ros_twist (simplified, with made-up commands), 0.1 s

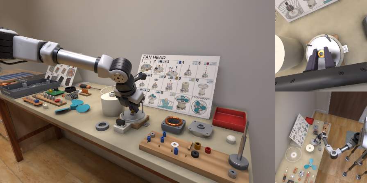R 800 20 862, 50 14 -85, 0 -99 -17, 16. Base. Camera 314 -320 1140, 79 52 -32, 54 -84 -3

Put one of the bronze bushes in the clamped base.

twist: {linear: {x: 0.001, y: 0.012, z: -0.005}, angular: {x: -0.50, y: -0.03, z: 0.02}}
gripper: {position: 0.000}
cmd_vel: {linear: {x: 0.000, y: 0.000}, angular: {z: 0.00}}
